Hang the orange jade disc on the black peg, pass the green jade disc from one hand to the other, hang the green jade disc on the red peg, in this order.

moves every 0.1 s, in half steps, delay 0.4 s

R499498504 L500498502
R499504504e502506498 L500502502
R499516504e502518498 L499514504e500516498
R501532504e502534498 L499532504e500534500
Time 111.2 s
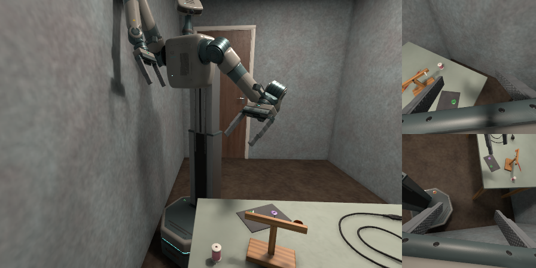C515 R446506505540589477471489405128e408371557 L535557433435566462447497585128e597541537

R501550504e495550495 L499548504e498548502
R500564502e484564489 L500562502e496556503
R500562502e488562492 L500560502e496558503
R498558502e495558495 L498558502e498556500
R499552504e500554498 L498552502e500554500
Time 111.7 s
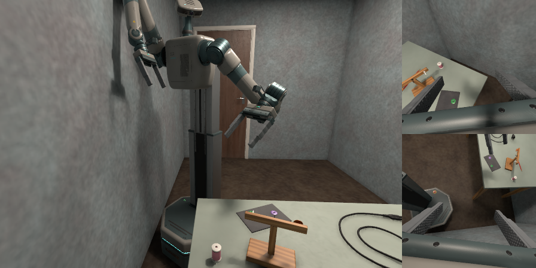C515 R446509505540589477471489405128e407373557 L535560433435566462447497585128e597543537

R499552504e502552500 L499550504e500552500
R499550504e504552501 L499548504e500552498
R497548505e511550502 L498546502e502552498
R497538505e524542510 L498538502e505550495
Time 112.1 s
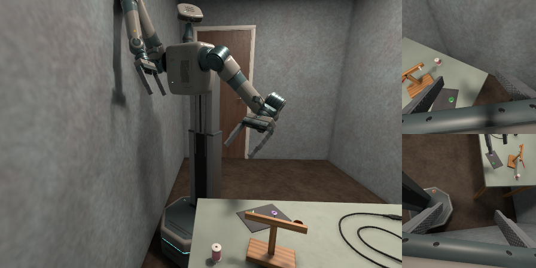C515 R446519505540589477470489405128e405383556 L535570433435566462447497585128e597553537

R499524504e524526508 Le505534495
Re519512504
hold
hold
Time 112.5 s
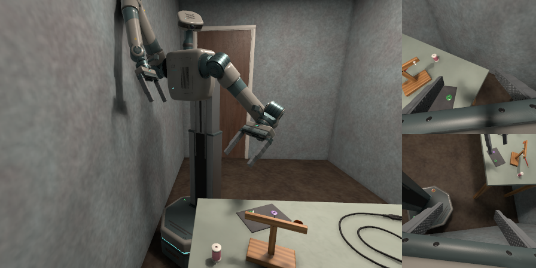C515 R446528505540589477470489405128e405392556 L535579433435566462447497585128e597562537

L498500502
hold
R498500502
L502500500500498500484
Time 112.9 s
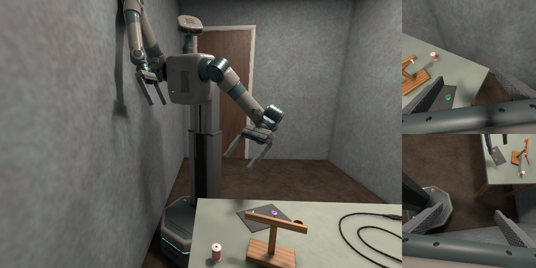C515 R446531505540589477470489405128e408395558 L535582433435566462447497585128e597566537

L508500490498496500500
L518504476498492500482
L530506456496488503500
L543510435494482503484
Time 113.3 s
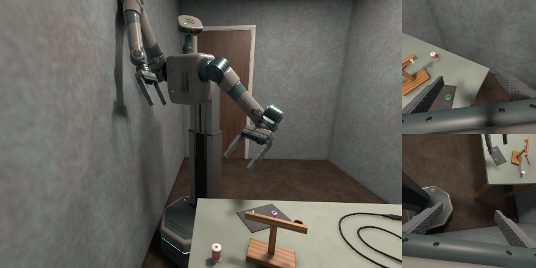C515 R446531505540589477470489405128e408395557 L535582433435566462447497585128e597566537

L559514413493476503500
L568516399491470504484
L575516390491468504500
L578516387491466504484e472522450
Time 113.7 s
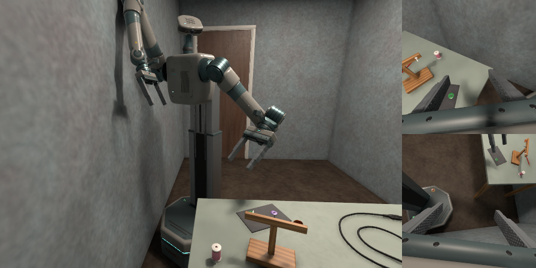C515 R446531505540589477470489405128e408396557 L537583429436565459444498583096e597566536

L580518385491466504500
L580518387491466506491
L578518385491464504500
L572520388491466504500
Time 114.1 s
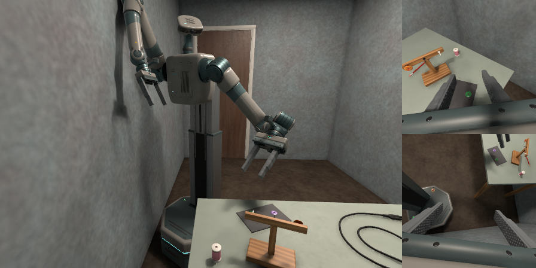C515 R446531505540589477470489405128e408396557 L547586413442562447433499574064e594569530

L559522393491466504500
L543526404493470503500e454518440
L523526418494474503500
L508524435494480501500
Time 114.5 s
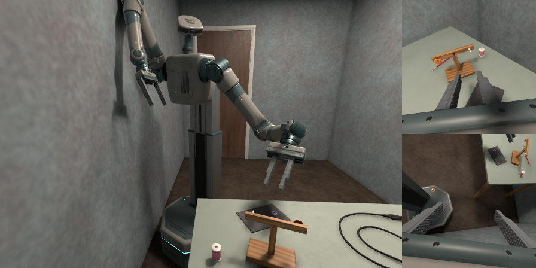C515 R446531505540589477470489405128e408396557 L561590393451557434420500560039e590571520

L500518455496484501500
L495512474
L498504488498494500500
L500500498
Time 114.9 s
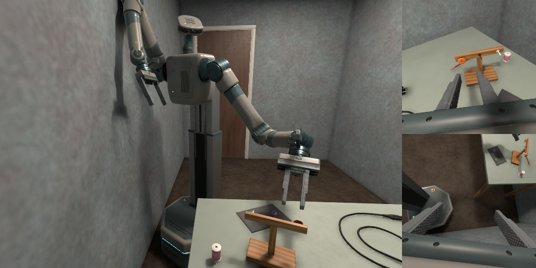C515 R446531505540589477470489405128e408395557 L569594376461553425411500546039e583574510

hold
hold
hold
hold
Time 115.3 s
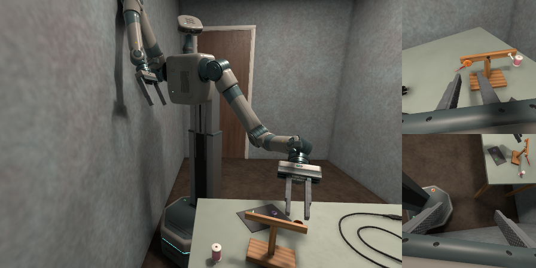C515 R446531505540589477470489405128e408395557 L568597370466552421408500539039e579575506

hold
L499494504
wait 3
L497498496
L493498487
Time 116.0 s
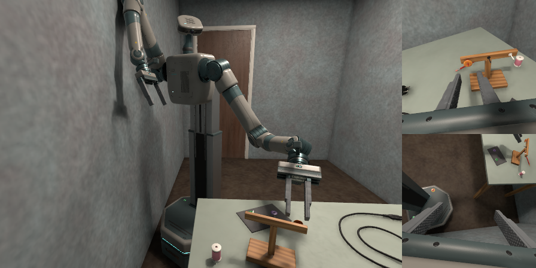C515 R446531505540589477470489405128e408395557 L568597370467551421408500539039e579576506

L487498476
L483498467
L483500467
L486498468
L489496476
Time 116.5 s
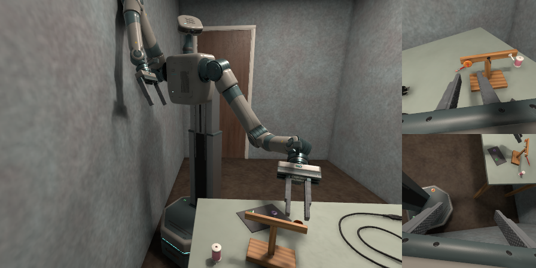C515 R446531505540589477470489405128e408395557 L568597369467551421408500539039e578576506

L493496485
L495496493
hold
hold
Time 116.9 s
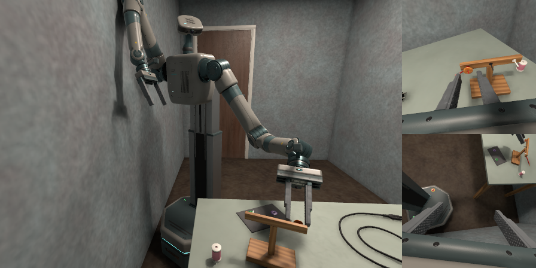C515 R446531505540589477470489405128e408395557 L565597363466551421408500539039e577575500

L500498502500500500482
hold
hold
hold
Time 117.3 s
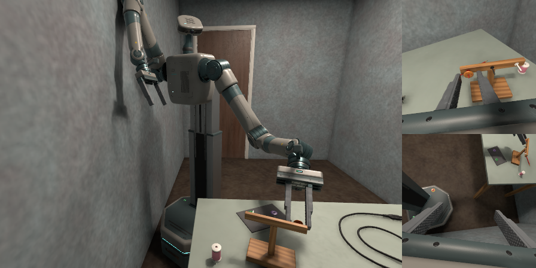C515 R446531505540589477470489405128e408395557 L564597361467551421408500539039e576574498

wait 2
L501496504
L502496508
L502496512
L506496519
L509496525
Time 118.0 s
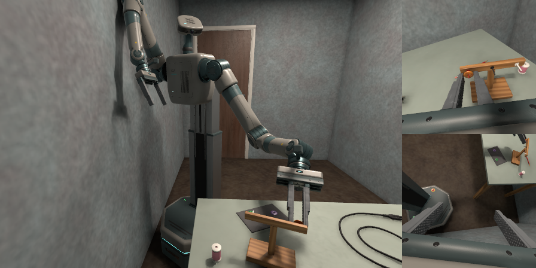C515 R446531505540589477470489405128e408395557 L564597361466551421408500539024e576574498

L510496529
L506496533e501510524
L501496536
L483496540
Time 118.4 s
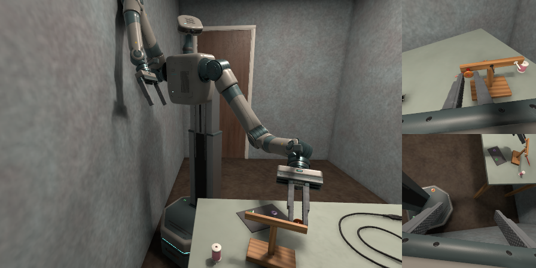C515 R446531505540589477470489405128e408395557 L565597363467552421408500539024e577574499

L467496541
L448498536
L440496528
L443496513
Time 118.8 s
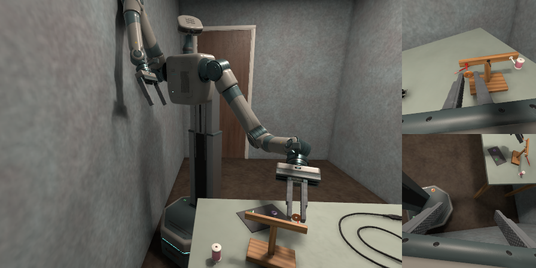C515 R446531505540589477470489405128e408396558 L566597368467552421408500539024e577576504

L453496501
L468498494
L482498491
hold
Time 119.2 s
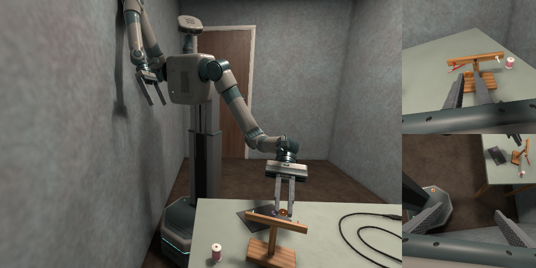C515 R446531505540589477470489405128e408396558 L558597373467551421408500539024e575579509

hold
hold
hold
L498496500
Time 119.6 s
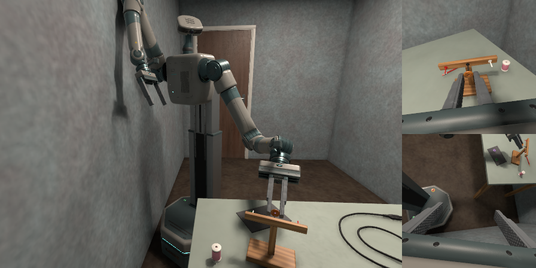C515 R446531505540589477470489405128e408396557 L553597372467551421408500539024e571581509

L497496496
L497496493
L494498491
L493498485
L491496483
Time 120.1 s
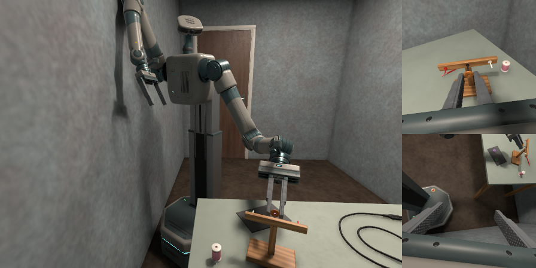C515 R446531505540589477470489405128e408395558 L552597371467551421408500539024e571580508

L493496483
L493496487
L497498493
hold
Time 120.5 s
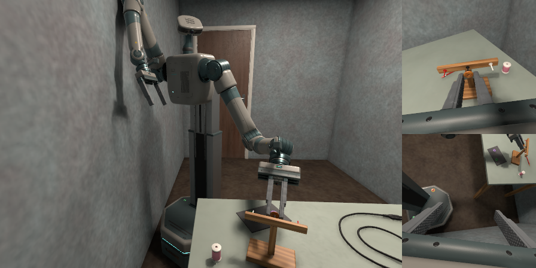C515 R446531505540589477470489405128e408396558 L551597369466551421408500539024e571580506

hold
L498496502
hold
hold
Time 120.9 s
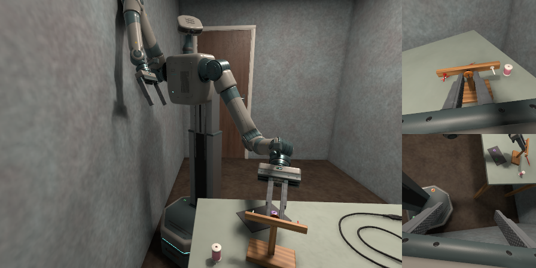C515 R446531505540589477470489405128e408396558 L550597367467551421408500539024e570580503

L498496502500500500515
hold
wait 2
R504498501500500500490 L501498506
R511496496498502500500e499502494 L504498509
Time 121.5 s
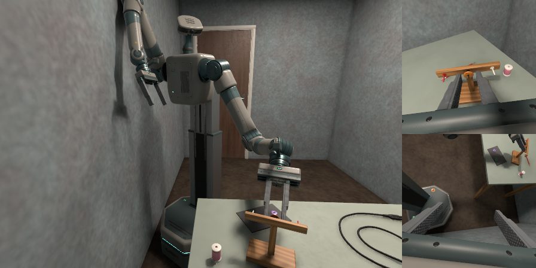C515 R446531505540589477470489405128e408395558 L550597366467552421408500539039e570580503

R525490483496504501483e497504493 L508498519e498504513
R543486471496508501500e500504490 L512496530
R561480456494512499490e524504485 L512498542500504500500
R581474444492514500500e551500480 L512502551500508498500
R595470433490516500489e574498480 L507506558500516498500
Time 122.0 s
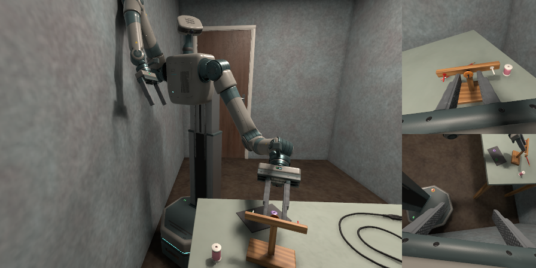C515 R446531504540589477470489405118e408395557 L550597367467552421408500539039e570580503

R606468427490518502500e592500480 L502510563502524498500
R590474436492516500500e574502484 L498510553502524500500
R556482461494510499500e532506486 L496504533
R521490484e490508488
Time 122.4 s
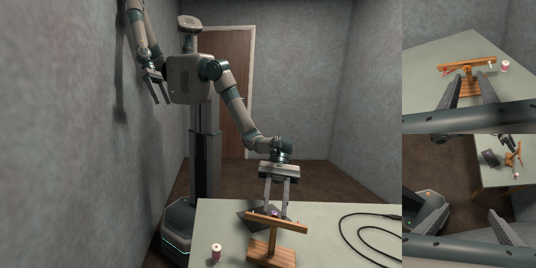C515 R455529497538588472465486407097e412396556 L552597373465552422409500540039e571580509

Re469508490 L495496507
hold
Re482506493
hold
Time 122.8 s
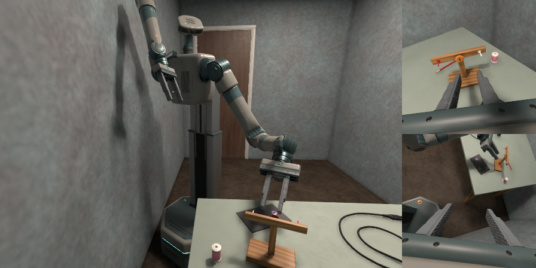C515 R471525486534587466457482412086e426395553 L553599381457553427414500551039e578578514

Re489504494
hold
Re489504494
hold
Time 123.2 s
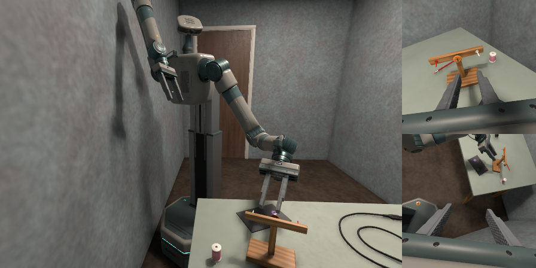C515 R470524485535587465456482412086e421396552 L552599382456553427414500552039e578578515

hold
Re495504497
R517492491498504500490 L498502513500506498500
R550482464496510499500 L494508532502518498500
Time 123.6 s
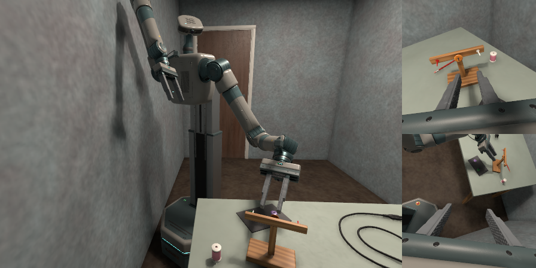C515 R471524485535587465456482412086e419397551 L553599382456553427414500552039e578578515

R566478453493512497500 L494510542502524498500
R552484466 L498508533
R528492485 L499502518
Re501504494
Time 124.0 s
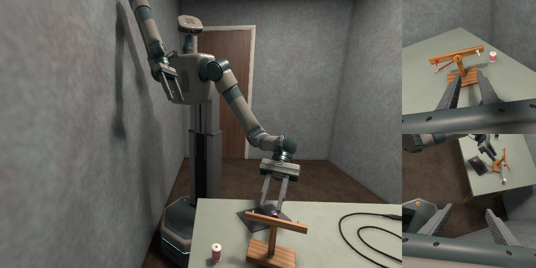C515 R471524485535587464456482412075e418397551 L552600382456553427415500552039e579578515

hold
hold
Re497502494
hold
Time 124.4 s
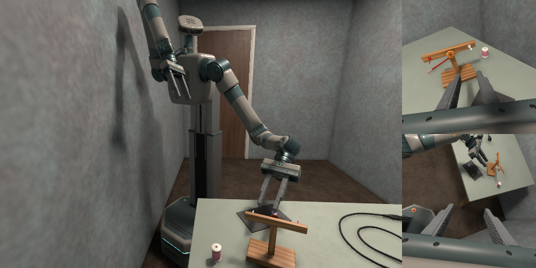C515 R480522478533586460451480415076e428397550 L552602387449554433421501561039e583576517

hold
Re495504495
hold
hold
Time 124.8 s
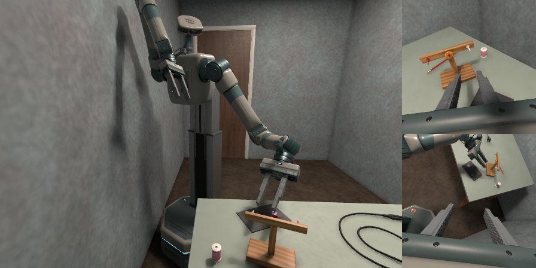C515 R480522478534585460451480415076e427397550 L551601387449554433421501561039e583576517

Re495504495
hold
Re493504493
hold
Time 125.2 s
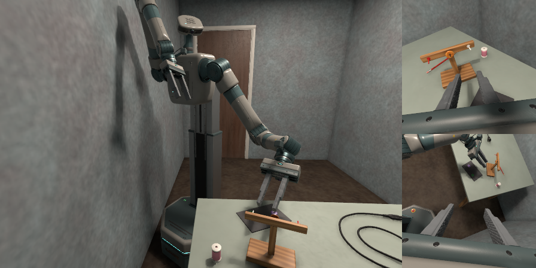C515 R480522478534585460451480415076e426398549 L552601387449554433421501561039e583576517

Re491506494
hold
Re486506492
hold
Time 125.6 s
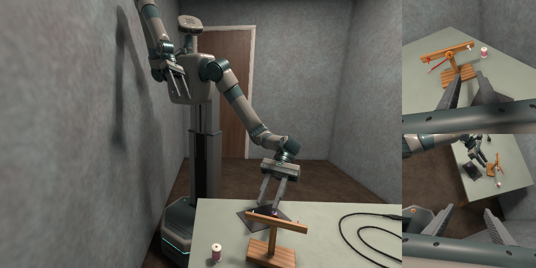C515 R480522478534585460451480415076e425398549 L552601387449554433421501561039e583576517

Re480508490
Re477510488
Re469514488
Re462516485
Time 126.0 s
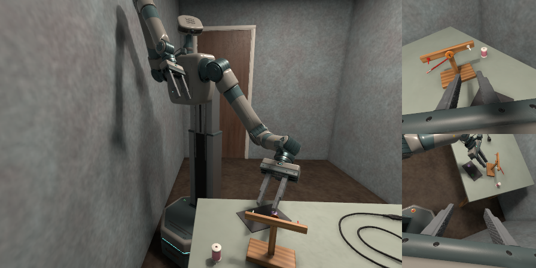C515 R480522478534585460451480415076e424398549 L551601387449554433421501561039e583576517

Re453522480
Re440530475
Re427540467
Re416550463
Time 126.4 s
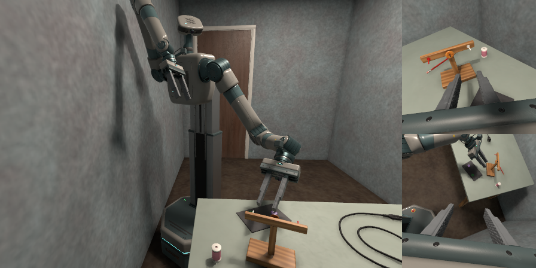C515 R480522478534585460451480415076e421399548 L552601387449554433421501561039e583576517

Re411560460
Re412568458
hold
hold
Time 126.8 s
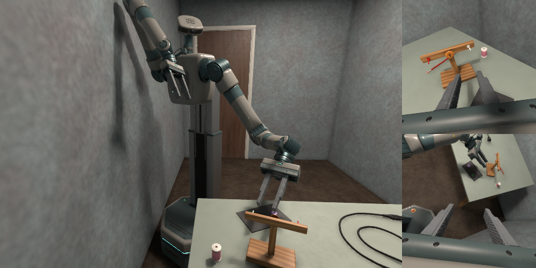C515 R480522478534585460451480415076e412403544 L552601387449554433421501561039e583576517

R498498502
hold
hold
hold
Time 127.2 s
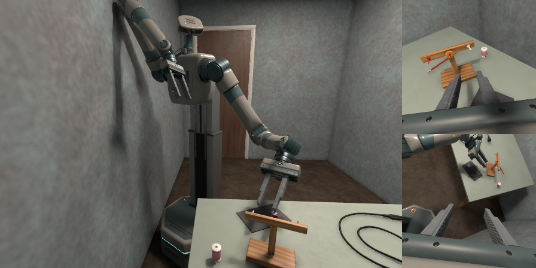C515 R480522478534585460451480415076e407406543 L552601387449554433421501561039e583576517

R501498504
R507498507500498498500
R516496509501498496500e502506491
R527494511503496493500e502508489
R535492512504494489500e502508489
R545488514506492487500e502510487
R556484514505492483500e503512485
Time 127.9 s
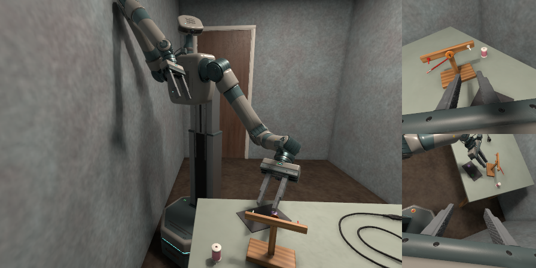C515 R480521478534585460451480415076e407406543 L551601387449554433421501561039e583576517

R566478516504492479500e503514483
R574472514504490477500e503514483
R580466513503490473500e501516482
R585458508500490469500e500518480
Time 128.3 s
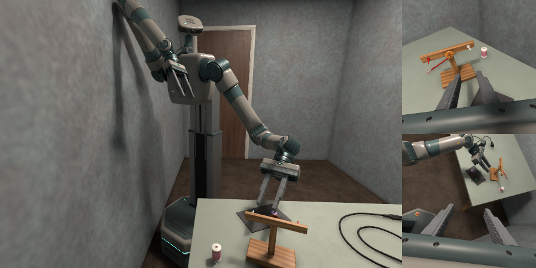C515 R486521480539584463453484413076e407406542 L551601387449554433421501561039e583576517

R588448503500492467500e500520478
R589440497498494466500
R590432491495496464500
R586426483491500463500e504522477
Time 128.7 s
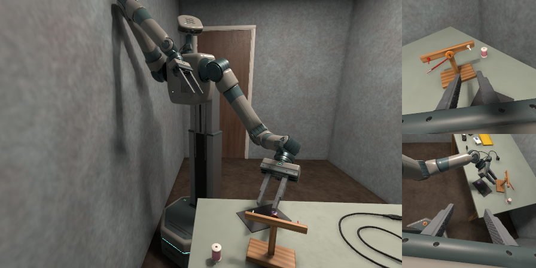C515 R497517481551579468456492411076e408408539 L552601387449554433421501561039e583576517

R583420478491502461500e504522477
R577414467487508462500e506522477
R569410458485512462500e505524475
R556414451485516466500e505526475
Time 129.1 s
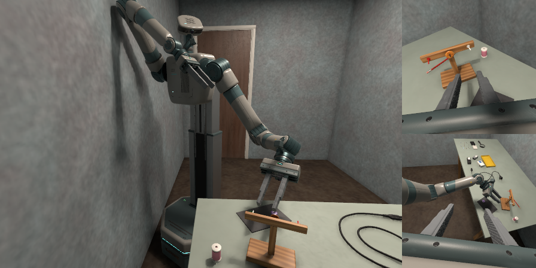C515 R512508481567568469459499409076e409411536 L552601387449554433421501561039e583576517

R544416443486520468500e505526475
R531422439487522472500e505526475
R521430437488526478500e505526475
R508440435488530482500e506526477
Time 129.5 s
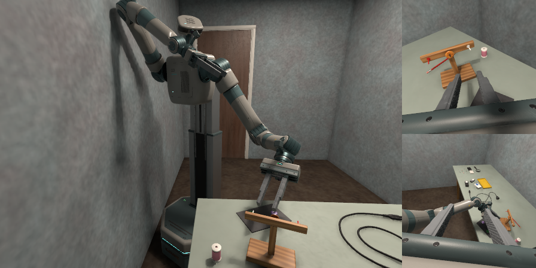C515 R526494475578550464456503410076e410413533 L552601387449554433421501561039e583576517

R498452435491532487500e508524478
R490464437495532493500e508524478
R483476442497532496500e508524478
R478488449500530500500e508524480
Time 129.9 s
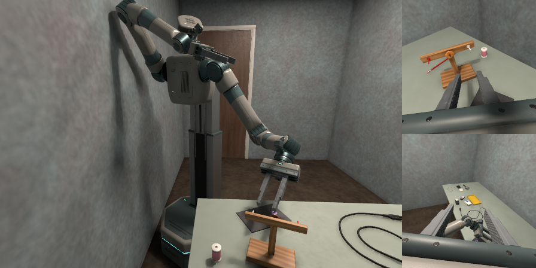C515 R532481465580534451446504416076e410417530 L552601387449554433421501561039e583576517

R473498456503530504500e508522480
R473506464505528507500e509520482
R472514471508524511500e511518484
R474520479510522512500e510518486
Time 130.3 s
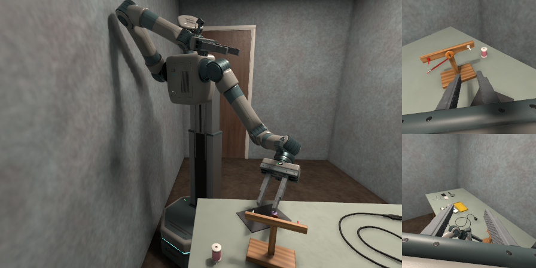C515 R532474453571528436432504427076e411421526 L551601387449554433421501561039e583576517

R475524486512518512500e510516486
R477524494512516512500e510514488
R479524498512512512500e508512490
R482524501512510512500e508512490
